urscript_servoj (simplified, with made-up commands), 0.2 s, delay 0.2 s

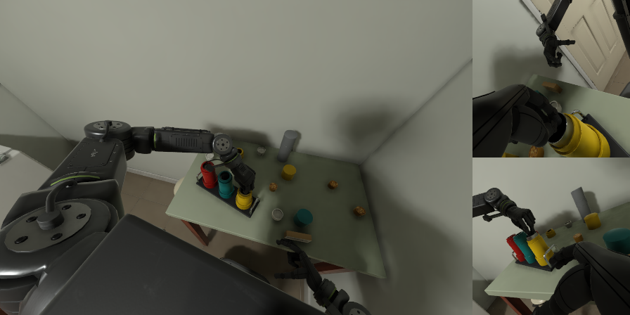R joints -45 13 1 124 89 -53 -15, 225 -69 104, -16 93 -34, 98 17 0, 76, tips 13 -5 105, 20 83 105, 5 84 105, -9 34 55, -18 33 50. L joints 64 53 -90 108 107 -51 -66, 389 110 133, -2 -9 -100, 26 96 -9, 0, tips 14 -45 98, 20 -45 103, 4 -40 100, -8 -34 53, -17 -33 49. Torso joints 871. Base. Head 23 52. Camera 121 30 675, 57 24 -78, 39 -92 0
right: servoj([-0.7842, 0.2307, 0.0137, 2.1631, 1.5513, -0.9238, -0.2586])
right: rq_move(14)
right: set_thumb([0.013, -0.005, 0.105])
right: set_index([0.020, 0.083, 0.105])
right: set_middle([0.005, 0.084, 0.105])
right: set_ring([-0.009, 0.034, 0.055])
right: set_little([-0.018, 0.033, 0.050])
left: servoj([1.1238, 0.9244, -1.5673, 1.8893, 1.8753, -0.8970, -1.1433])
left: rq_move(255)
left: set_thumb([0.014, -0.045, 0.098])
left: set_index([0.020, -0.045, 0.103])
left: set_middle([0.004, -0.040, 0.100])
left: set_ring([-0.008, -0.034, 0.053])
left: set_little([-0.017, -0.033, 0.049])
set_torso([0.871])
set_base([0.000, 0.000, 0.0000])
set_head([0.4001, 0.8999])

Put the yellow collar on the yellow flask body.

right: servoj([-0.4289, 0.1883, -0.2083, 2.0496, 1.2322, -0.7969, 0.1001])
right: set_thumb([0.013, -0.005, 0.104])
right: set_little([-0.018, 0.033, 0.049])
left: servoj([1.2084, 0.9705, -1.5328, 1.9234, 1.8883, -0.9255, -1.0082])
left: rq_move(77)
left: set_thumb([0.014, -0.002, 0.106])
left: set_index([0.022, -0.077, 0.106])
left: set_middle([0.006, -0.078, 0.107])
left: set_ring([-0.008, -0.034, 0.055])
set_torso([0.872])
set_base([0.000, 0.000, -0.0003])
